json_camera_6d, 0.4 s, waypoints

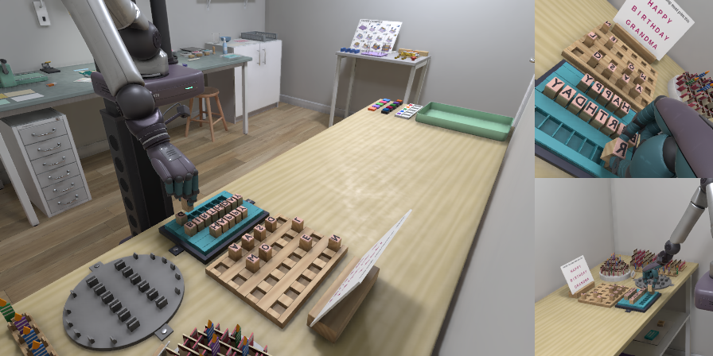R -188 49 738, -2 86 51, 78 33 -53, 7, tips 15 32 124, 16 61 125, 7 45 63, -10 42 56, -22 42 51. Camera 503, 2 -86 -51
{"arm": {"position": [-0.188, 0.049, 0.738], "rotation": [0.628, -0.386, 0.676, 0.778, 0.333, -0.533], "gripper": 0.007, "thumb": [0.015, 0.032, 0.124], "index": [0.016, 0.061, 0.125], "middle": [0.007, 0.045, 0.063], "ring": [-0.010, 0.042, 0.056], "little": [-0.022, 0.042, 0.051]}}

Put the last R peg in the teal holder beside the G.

{"arm": {"position": [-0.189, 0.072, 0.751], "rotation": [0.628, -0.385, 0.676, 0.778, 0.334, -0.533], "gripper": 0.000, "thumb": [0.020, 0.069, 0.105], "index": [0.023, 0.024, 0.104], "middle": [0.007, 0.045, 0.063], "ring": [-0.010, 0.042, 0.056], "little": [-0.021, 0.041, 0.051]}}
